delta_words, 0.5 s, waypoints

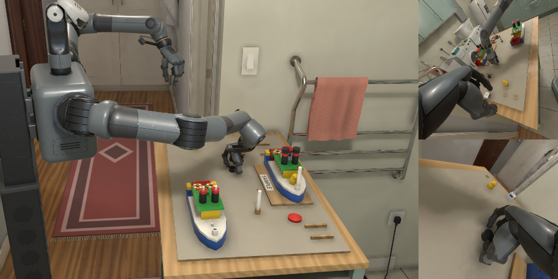R 123 827 1505, 0 100 0, -39 0 92, 20, tips 17 21 108, 26 72 109, 6 44 75, -13 40 66. L -132 580 1801, -1 100 -1, -78 -1 62, 19, tips 16 -22 124, 26 -71 125, 6 -44 75, -13 -40 66. Base. Camera 1711, 2 42 91, 100 -4 0

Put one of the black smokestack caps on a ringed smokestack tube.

R down 4 tipaway 0 close 5t500504500i500496500m500500499r500500500 L right 0 open 1t500501500i500500500m500500500r500500500 B500500500
